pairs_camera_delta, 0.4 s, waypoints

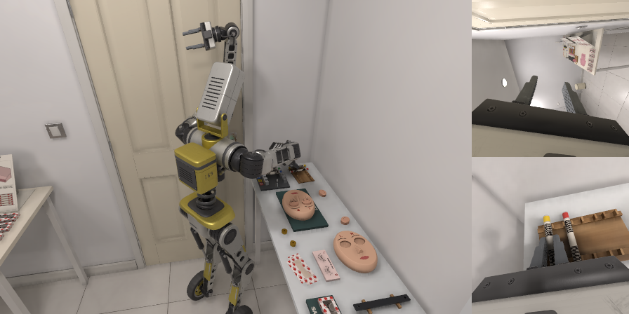R 378 57 1730, 71 51 48, 22 48 -85, 14. L -220 -523 1252, -97 23 -5, 22 95 23, 50. Base. Camera 960, -3 -86 -51

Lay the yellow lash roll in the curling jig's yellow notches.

R: position x=-1 y=-6 z=-4 grip=-3 | base forward=+0 left=+0 turn_left=+0.0
